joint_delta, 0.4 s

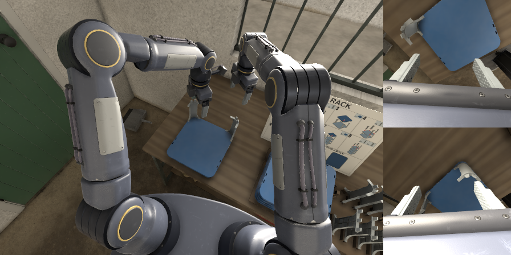R joints -28 63 -27 52 4 73 69, 619 -56 257, -1 0 -100, -83 -56 1, 94. L joints -8 43 14 86 -33 63 -19, 517 94 259, 0 0 -100, -83 -56 0, 94. Torso joints 574. Base. Camera 42 17 834, 53 12 -84, 22 -98 0

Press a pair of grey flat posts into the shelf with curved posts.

R500499500501500499499500 L498499500501500500502500 B492480453
